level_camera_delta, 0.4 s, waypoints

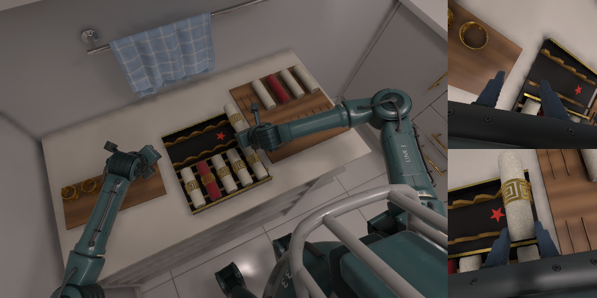R 72 808 461, -25 82 52, 90 1 43, 38. L -231 775 336, 2 90 43, 74 -31 60, 55. Base. Camera 893, 0 90 44, 100 0 0

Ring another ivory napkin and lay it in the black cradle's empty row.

R498534500500501500490 L458516499505500522500 B500500500
